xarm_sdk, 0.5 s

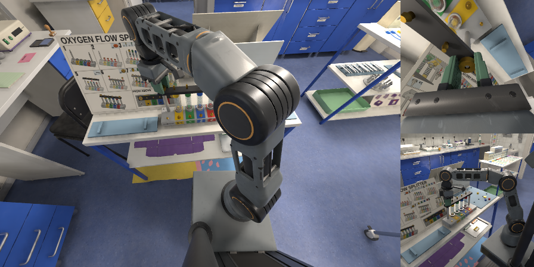R 410 303 165, 1 0 -100, -90 44 0, 26. Base. Camera 8 166 495, 52 -1 -86, -1 -100 0
arm.set_servo_cartesian([409.8, 302.8, 164.6, -179.8, 0.3, -116.1])
arm.set_gripper_position(239)
base.move(0.0, 0.0, 0.0)

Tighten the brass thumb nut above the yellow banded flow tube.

arm.set_servo_cartesian([409.8, 303.0, 164.6, -179.8, 0.1, -124.2])
arm.set_gripper_position(374)
base.move(0.2, 0.0, 0.0)
